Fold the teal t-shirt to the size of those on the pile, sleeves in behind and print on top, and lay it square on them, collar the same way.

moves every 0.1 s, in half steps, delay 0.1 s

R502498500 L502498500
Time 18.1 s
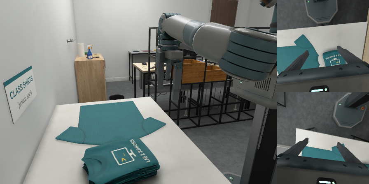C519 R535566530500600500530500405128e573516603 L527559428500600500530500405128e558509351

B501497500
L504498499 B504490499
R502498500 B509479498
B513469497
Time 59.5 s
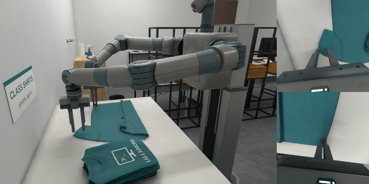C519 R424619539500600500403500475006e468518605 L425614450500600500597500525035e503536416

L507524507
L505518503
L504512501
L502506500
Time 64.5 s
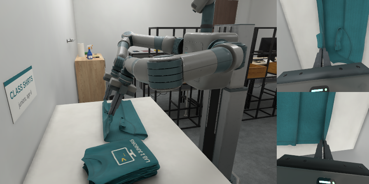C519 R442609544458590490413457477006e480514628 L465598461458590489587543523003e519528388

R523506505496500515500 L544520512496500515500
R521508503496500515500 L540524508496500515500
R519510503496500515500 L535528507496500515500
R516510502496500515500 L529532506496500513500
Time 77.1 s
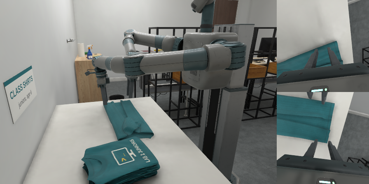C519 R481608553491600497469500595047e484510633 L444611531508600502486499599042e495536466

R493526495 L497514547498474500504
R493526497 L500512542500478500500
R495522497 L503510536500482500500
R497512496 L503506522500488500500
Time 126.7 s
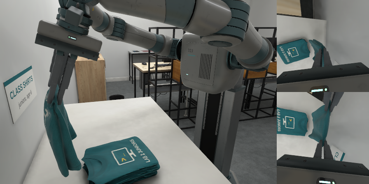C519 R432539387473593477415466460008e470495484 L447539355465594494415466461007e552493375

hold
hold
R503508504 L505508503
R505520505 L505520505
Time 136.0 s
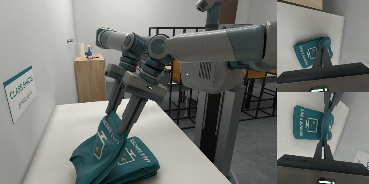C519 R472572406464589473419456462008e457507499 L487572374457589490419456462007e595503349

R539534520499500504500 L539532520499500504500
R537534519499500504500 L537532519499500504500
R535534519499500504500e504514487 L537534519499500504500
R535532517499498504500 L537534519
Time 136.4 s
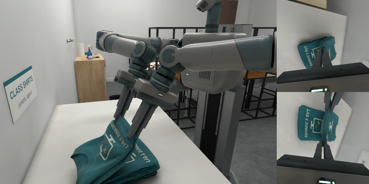C519 R479579409462588472420453463008e457510498 L494578377454588489420453463007e600506347

R535532519499498504500 L535532517498500502500
R533532517 L533532517498500502500e515518494
R531532518498500502500 L531532518498500502500e515518494
R531530516498500502500 L531530516499500504500e516516496
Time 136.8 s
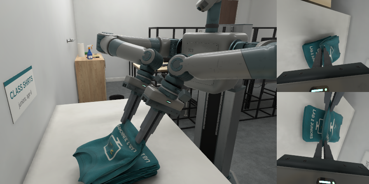C519 R485585412460587471421451463008e458513496 L500585380453587488421452463007e604510345

R531528516499500504500 L531528516e514522496
R529526516 L529526516499500504500e514520496
R527526516498500502500 L528526514e512524496
R524526515498500502500 L526526514498500502500
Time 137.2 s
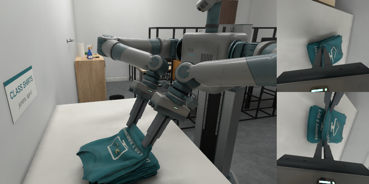C519 R490590414458586471422450463008e459517493 L505590382451586487422450463007e607513344

R524524515 L524522515498500502500
R524522513499500504500 L524522513
R522520513 L522518513498500502500e512530496
L515512508
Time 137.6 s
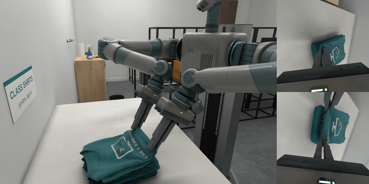C519 R494595416457585470423448464008e460520490 L509594384450585487422448464007e609517344

R507504505
hold
hold
hold
hold
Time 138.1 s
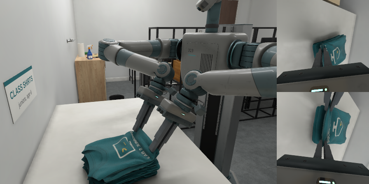C519 R495595417457585470423448464008e461520490 L510595384449585487422448464007e610519343

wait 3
R501502504 L501500504
R503506506 L503506506e504522497
R507510509 L505510507e504530497
R509512509 L507512507e506536497
R511512508 L507512507e506530499
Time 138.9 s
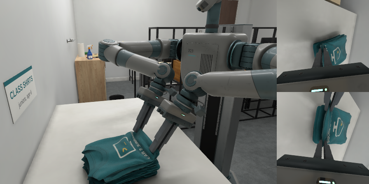C519 R496597417457585470423448464008e461521490 L510597385449585487422448464007e610523343

R511516508 L509514507e506530499
R509512509 L507512505e502530502
R507512509 L507510505e502528502
hold
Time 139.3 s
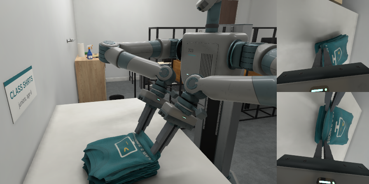C519 R497599418457585470423448464008e461524489 L512599386449585487422448464007e612528343

L503502504
hold
hold
R505498503500500500508 L503500504500498500510
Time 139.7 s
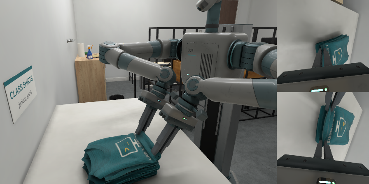C519 R498600419457585470423448464008e461524489 L512600386449585487422448464007e612529343

R507498505500500500516 L507500505500498500516
R511498506 L509500507
R511500506500500500522 L511498506500500500506
R511500506 L511498506
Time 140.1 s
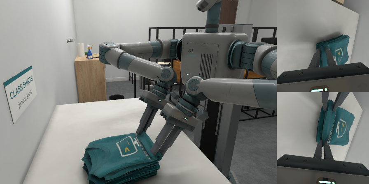C519 R499600419457585470423448464008e462524488 L513600387449585486423448464029e612529343

R509500507 L509498507
hold
hold
hold
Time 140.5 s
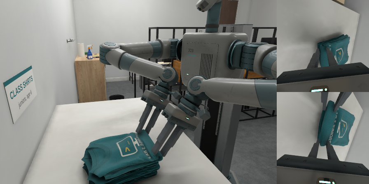C519 R500601420457585470423448464030e462525488 L514600387449585486423448464029e613530343

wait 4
R505498505500500500510 L505500505500500500510
R509498507500500500520 L509500507500500500520e504514501
R511500508 L513500506
R511498508 L513496506
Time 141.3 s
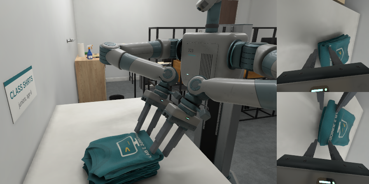C519 R501600420457585470423448464050e462525487 L515600388449585487423448464049e614531343

R509488509500500498500 L510486502500502498500
R505474507501500496505 L508474501501504496505
R501462508503500491500 L506462497501506492500
R501454510504500489504 L507454495502508490504
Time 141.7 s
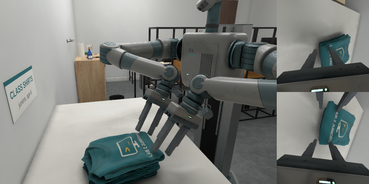C519 R502598421458586471422449463055e462523488 L517598388450586488421450465055e616529343

R501448510504500489500 L509448495502508488500
R501444510504500489504 L509444495504510487504
R501440510506500487500e489458524 L509438495504510487500e504452501
R500436512506500487504 L509436495504510485504e504450499
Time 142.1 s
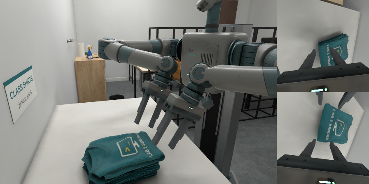C519 R503589422464589473419456462063e460516492 L519589386456590492416456468062e617521343

R500434512506500487500 L509434493504510485500e500454502
R502434512506500487504 L511434494504510485504e497456505
R500436512506500485500 L511434494504512485500
R500436512506500485504 L511434494504510485504
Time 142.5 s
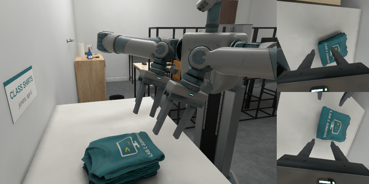C519 R503578424472593477415464460071e458509496 L520577385464593497411465473070e617513343

R502436512506500487500 L511436494504510485500
R502440512506500487503 L509440495504510487503
R501444510506500489500 L509444495504510487500
R501448510504500489500 L509450495504508489500
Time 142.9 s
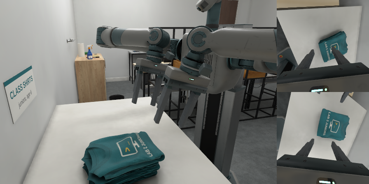C519 R503567426480596481413473459078e457504500 L522566383472596502406473478077e616507344

R501454508505500491500 L507454495502508490500
R499462508503500491500 L506462497501506492500
R499476506 L504474499501504494500
R499488506502500498503 L502488502500502498503
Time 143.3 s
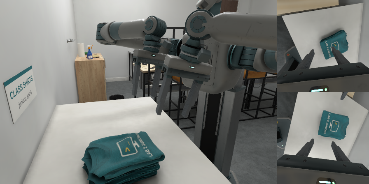C519 R503559427485597483411480458078e457501502 L523559382478597505404479482077e615504345

R501496504
L500498502500500500500
hold
hold
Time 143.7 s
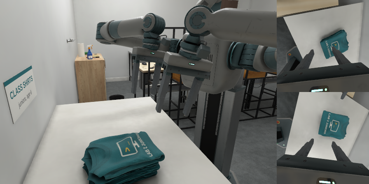C519 R503558427486598484411480458081e457501502 L524558382479598506404480482080e615504345

L501498504
hold
hold
R508520501499500496486 L503520510502494498486
R516542498501500494473 L507542517503490493473
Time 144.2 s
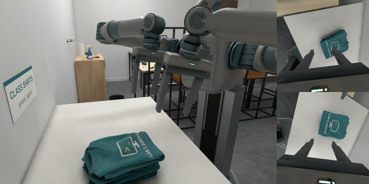C519 R503558427486598484411480458081e457501502 L524558382479598506404480482080e615504345

R520560497502500490500 L510558523505488491500e484518498
R520562497502500490486 L510560523504488489486e482516499
R522562497502500490500 L510560523505488491500
R522560499500500490487 L510560523505488491487
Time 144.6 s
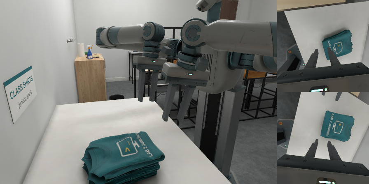C519 R506569426492599485410486458040e456509500 L525569385484598507404486474039e612508344

R522560497500500490500 L510560523505486491500
R522562497502500490487 L510562525504486489487
R522562497502500490500 L510560523504486489500
R522560497502500490486 L510560523505488491486
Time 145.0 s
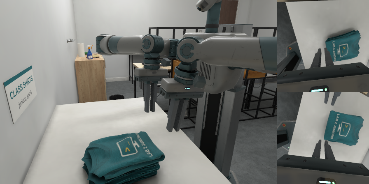C519 R510580425498599487410493458014e456519498 L527580389489599509406493466013e609512344

R522560497502500490500 L511560523505488491500
R522560497500500490500 L510560523505488491500
R514554498 L504554516e484526500
R504546501499500496500 L501546508502496498500e486522502
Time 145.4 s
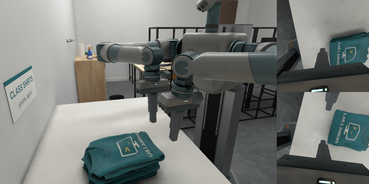C519 R514591424504599488409499458000e457527497 L528591392494599511409499459000e606518344

R498540502 L498540502e490520501
R496540501 L498538502e492520501
R498540500 L498540500500500500500
R496538501 L496538501
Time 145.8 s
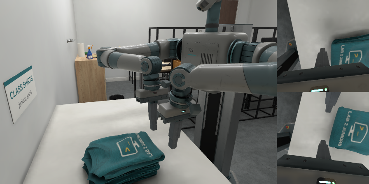C519 R513599424505599488409500458000e457533498 L528599393495599512409500458000e605521344

R494524499 L494524499
R492510499 L492510499
R490500498 L490500498
R487498496 L485498496
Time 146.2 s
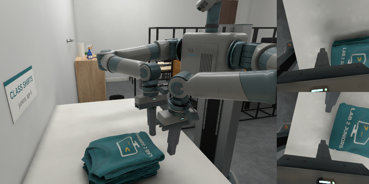C519 R512604423505599488409500458000e457535498 L527603392495599512409500458000e604523344

R483498494 L483498494
R481498493 L483498494
R481498493 L481498495
R481498493 L481498493
